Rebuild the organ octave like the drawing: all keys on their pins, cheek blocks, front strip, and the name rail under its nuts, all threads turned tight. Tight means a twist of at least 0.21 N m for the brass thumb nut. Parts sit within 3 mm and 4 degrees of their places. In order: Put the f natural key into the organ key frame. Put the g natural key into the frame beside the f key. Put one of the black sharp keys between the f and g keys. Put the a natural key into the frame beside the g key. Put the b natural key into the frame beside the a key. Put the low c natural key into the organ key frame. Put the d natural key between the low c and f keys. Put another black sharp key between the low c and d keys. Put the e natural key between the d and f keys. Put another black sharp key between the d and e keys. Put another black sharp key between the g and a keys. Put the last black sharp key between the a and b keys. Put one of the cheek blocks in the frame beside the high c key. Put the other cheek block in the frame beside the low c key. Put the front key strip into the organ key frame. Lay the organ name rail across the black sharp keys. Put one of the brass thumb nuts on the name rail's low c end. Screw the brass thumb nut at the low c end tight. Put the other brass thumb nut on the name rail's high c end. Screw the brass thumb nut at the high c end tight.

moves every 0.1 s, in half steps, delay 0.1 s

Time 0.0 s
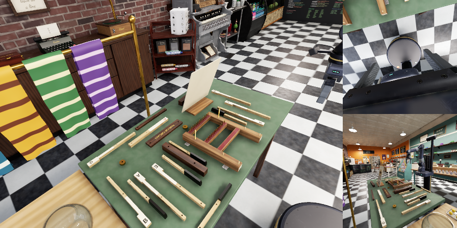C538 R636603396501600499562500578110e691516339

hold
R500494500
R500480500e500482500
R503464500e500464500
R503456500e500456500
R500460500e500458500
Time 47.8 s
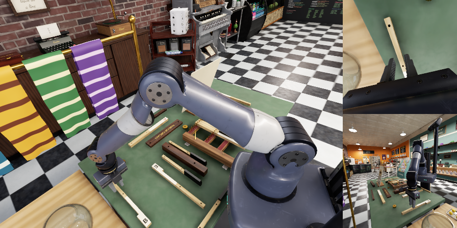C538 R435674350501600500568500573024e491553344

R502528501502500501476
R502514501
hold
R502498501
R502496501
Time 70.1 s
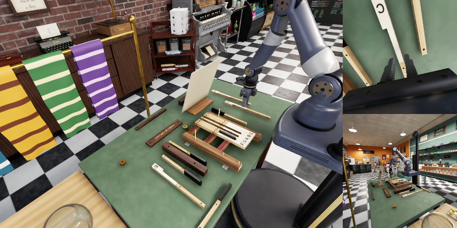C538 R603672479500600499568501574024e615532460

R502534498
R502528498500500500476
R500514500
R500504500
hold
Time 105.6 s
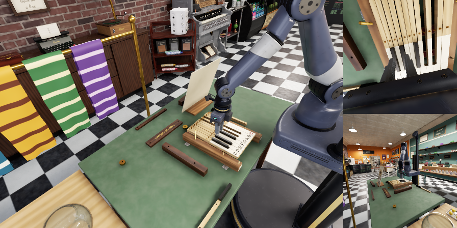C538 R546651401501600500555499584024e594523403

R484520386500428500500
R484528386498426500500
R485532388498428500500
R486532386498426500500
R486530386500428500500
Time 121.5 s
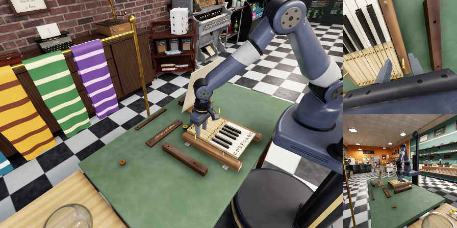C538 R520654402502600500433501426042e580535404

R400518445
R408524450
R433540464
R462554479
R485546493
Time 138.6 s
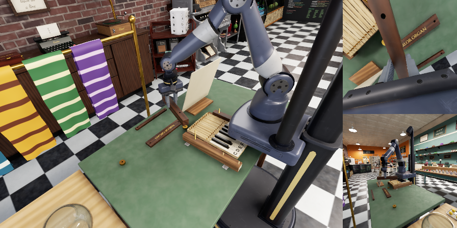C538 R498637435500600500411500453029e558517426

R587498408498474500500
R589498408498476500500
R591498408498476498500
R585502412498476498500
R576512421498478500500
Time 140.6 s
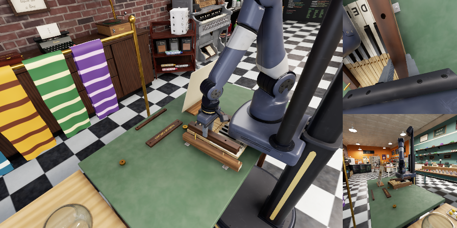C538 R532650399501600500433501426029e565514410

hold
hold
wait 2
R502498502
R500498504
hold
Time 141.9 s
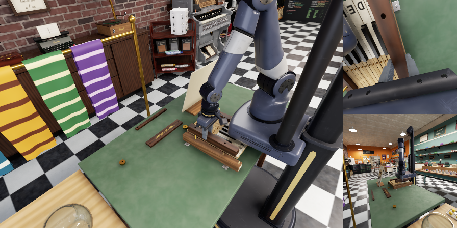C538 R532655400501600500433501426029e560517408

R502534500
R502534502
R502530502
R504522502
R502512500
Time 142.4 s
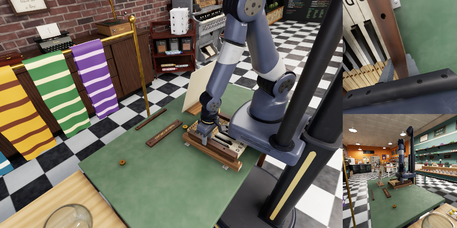C538 R533664400501600500433501426029e551523406

hold
R502498500
hold
R502498502500500500510
R502498502500500500506
hold
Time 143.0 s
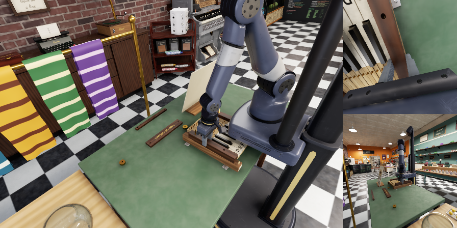C538 R533665400501600500433501426035e550523405

hold
R500496500
R500482500
R500462502500502500495
R498432506500508500500
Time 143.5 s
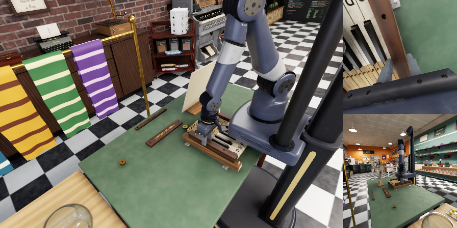C538 R532661400501600500432501426030e554520407

R489412511500522500500
R470436524500552500500
R449474536500582500500
R441498544498596500500
R440506546498600500500
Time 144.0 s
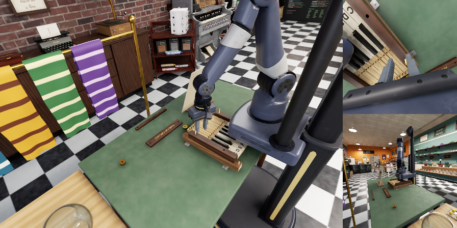C538 R522648407501600500403500475030e562515414

R442508546500602500500
R442508546502602500500
R442508546500600500500
R440510546500602500500
R442510546500600500500
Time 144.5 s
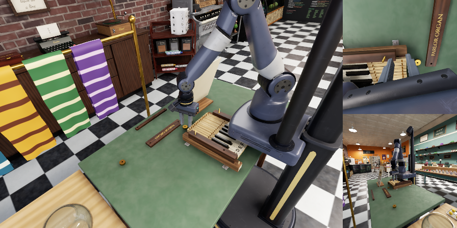C538 R506651419501600499424501565030e552521420

R443508544500600502500
R443508544500600502500
R440508546500602500500
R445508544500600500500
R445508544500600500500
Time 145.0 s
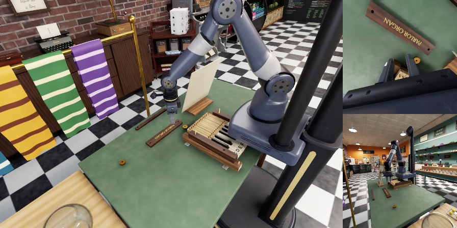C538 R489653431501600499510501600030e542528427

R443508544500600500500
R442508546502602500500
R445508544502602500500
R445508544500600502500
R443508544500600502500
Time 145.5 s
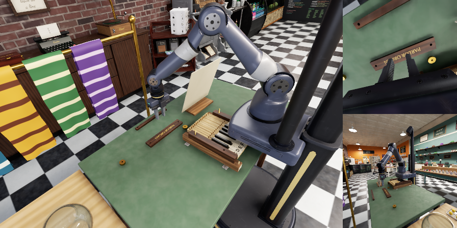C538 R473656443501600500587499549030e533539433

R443508544500600500500
R443508544500602500500
R445508542500600502500
R449510540502592502500
R455516535502582500500
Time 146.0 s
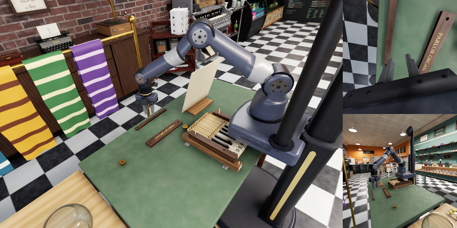C538 R457659455501600500591499459030e525553439

R468536526500558500500
R483554515500534502500
R494548506500516502500
R500530500
R504514500
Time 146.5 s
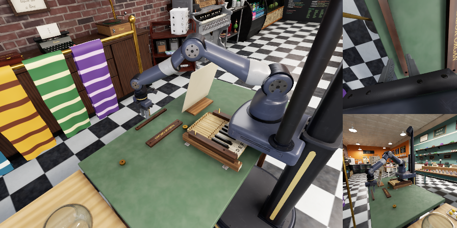C538 R451670458501600499574499433030e520565442

hold
R502498500
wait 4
R504496498
hold
hold
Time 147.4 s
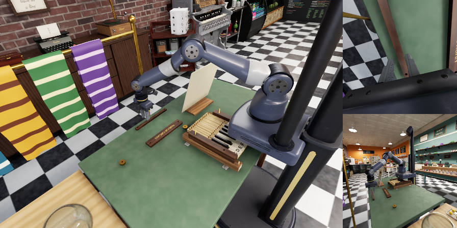C538 R452671458501600499574499433030e520564442

hold
R502514500
R502532500
R502534500
R502526500502502500470
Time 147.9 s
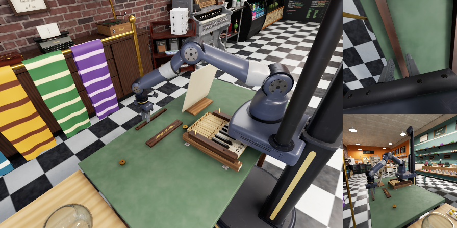C538 R452676458501600499574499433030e518568442

R504516500
R502504500500500502500
hold
hold
hold
R502494500
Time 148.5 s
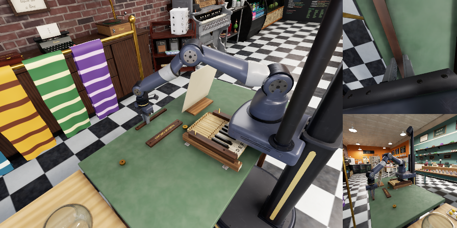C538 R452679458501600500574499433017e518569442

R502482500
R504462498500498500500
R513432491500492500500
R524410480500482500500
R547416455500460498500
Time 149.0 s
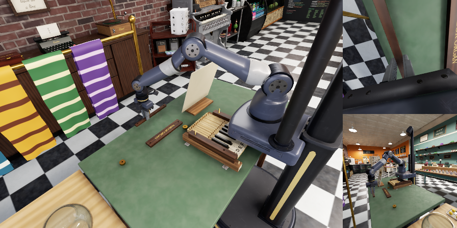C538 R454665456500600500578500438017e522558440

R569438435500440498500
R580450424500432500500
R584454422500430500500
R586456418500426498500
R584458420498428498500
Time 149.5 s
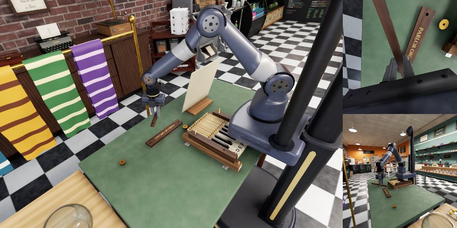C538 R475651436500600501600500497017e537534429

R582456420498428498500
R584456418500426500500
R588456422500426500500
R591458433500426498500
R598468473500432498500
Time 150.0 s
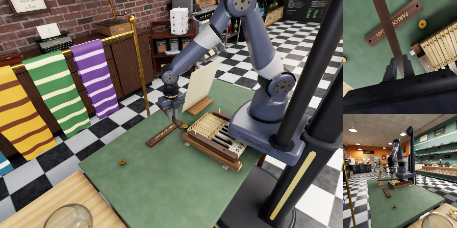C538 R498639415500600501578499563017e556518418

R605480518498440498500
R604488554498448500500
R597496573500458500500
R592500579502464498500
R594500583502464498500
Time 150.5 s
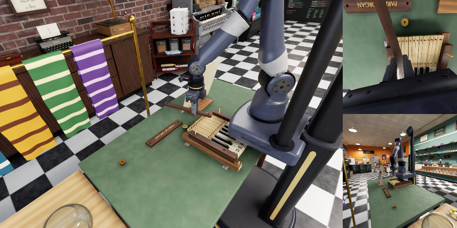C538 R525636428500600499541500591017e576509424

R594500585500464500500
R594500583500464500500
R594500583502464500500
R594498585504462498500
R592498583502464498500
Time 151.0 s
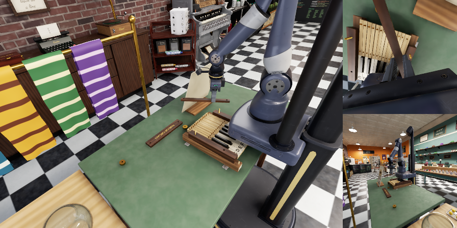C538 R551636451500600499507501600017e591506428

R594500583502464498500
R596500587502462498500
R594500585502464498500
R596500585502464498500
R596498585502464498500
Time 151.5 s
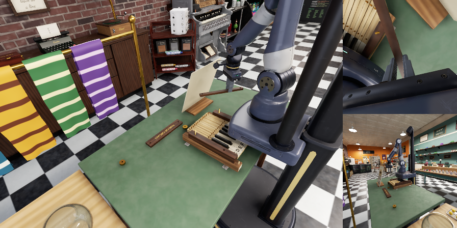C538 R576636472499600498473501596017e597506433

R596498585502464498500
R596500585500464498500
R596500585500462498500
R598500585502462498500
R592502581502466498500
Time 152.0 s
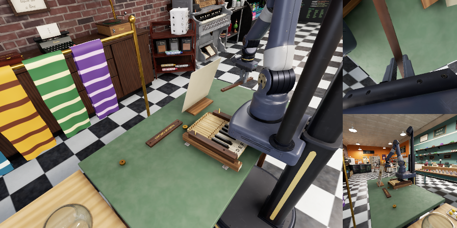C538 R602636495499600499441500581017e603509446

R587510577500468498500
R564534557500476498500
R539552537500486498500
R519548519502494498500
R508532507
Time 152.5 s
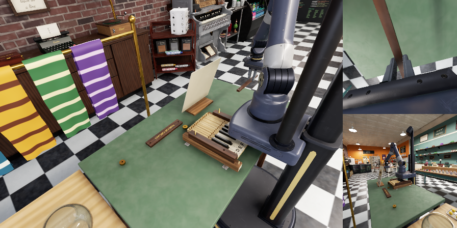C538 R616645507500600499427501568017e609515462

R502514500
R500504500500500500500
hold
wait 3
R498502500
hold
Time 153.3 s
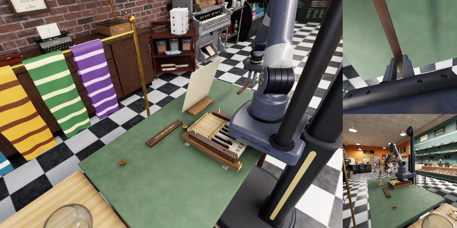C538 R616647508500600499427501568017e610516464

R498500500
hold
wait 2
B498504500
B494511500
B490520500
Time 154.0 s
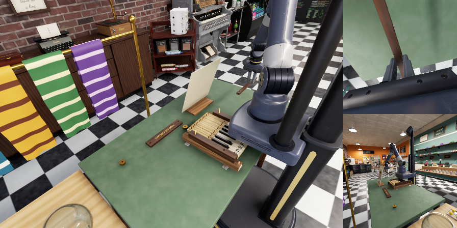C538 R615648506500600499427501568017e609516462

B486528500
B482535500
B479541499
B477546499
B474550500
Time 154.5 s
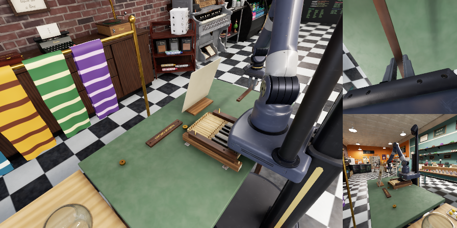C538 R609648484500600499427501568017e603516441

B472555500
R500498498 B470559499
B469561499
B469560500
B469561500
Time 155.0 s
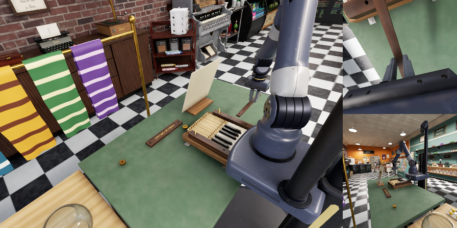C538 R600648449500600499427501568017e593516405

B471558499
B471557499
B472554499
B475549500
B478543500
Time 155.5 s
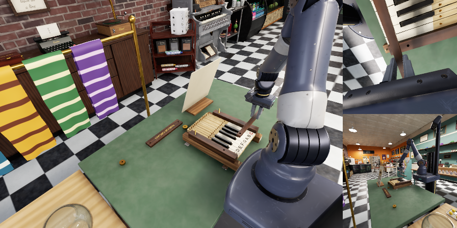C538 R591647416500600499427500568017e584516373

B481538500
B485530500
B488523500
B492515499
B496508499
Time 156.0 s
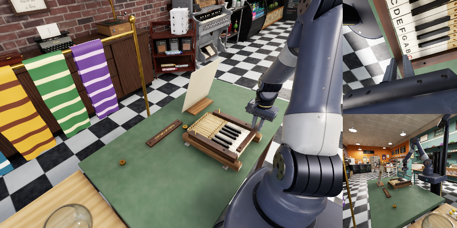C538 R586647399500600499427500569017e579516356

hold
hold
hold
hold
R504514498
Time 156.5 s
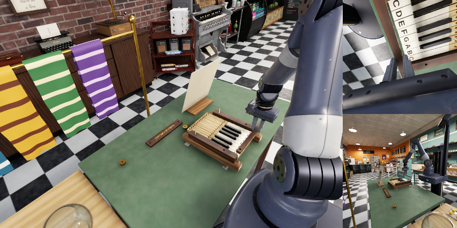C538 R586648399500600499427501569017e579516356

R506532500500498500500
R506550500
R506558500500498500500
R504550498
R502532498
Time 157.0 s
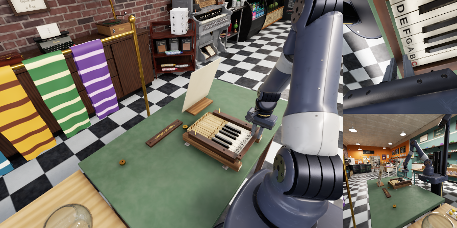C538 R587660399500600499426501567017e582523366

R500512498
hold
R500498500
hold
R500500500
hold
R500502500
R502506500
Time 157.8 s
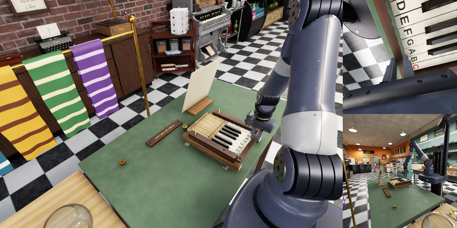C538 R587662399500600499426501567017e582525368

R502512500
R500514500
R498514500
hold
R500502498
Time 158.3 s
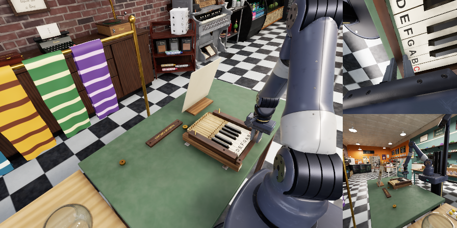C538 R587665399500600499426501567017e583527371

hold
hold
R500500500500500500510
R500500500500500500507
hold
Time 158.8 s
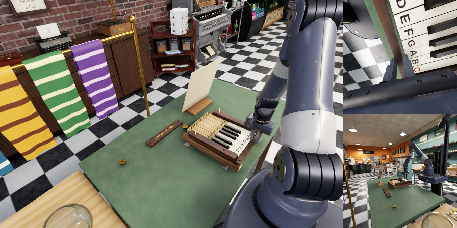C538 R588666399500600499426501567025e583527371

hold
R500496500
R500482500
R494462502500500500532
R471442508
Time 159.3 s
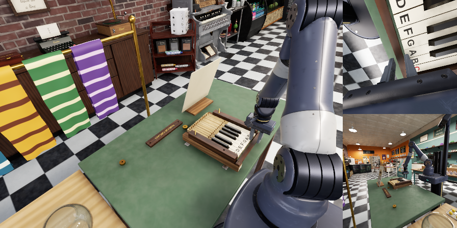C538 R588663399500600499426501567024e582524368

R445434520
R415460536
R393492545
R383508548
R380512550
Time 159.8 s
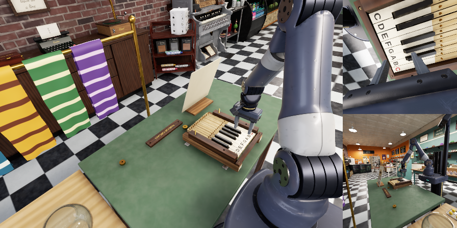C538 R567653408500600499426501567056e567522366

R383512548502502502500
R380512550
R380510550
R382510550
R385512548
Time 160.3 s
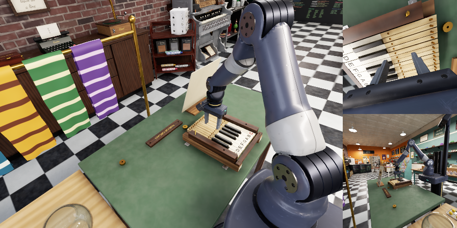C538 R534656421500600499427501568056e550532373

R385512548500502500500
R385510548
R387510549
R387514547
R395520543
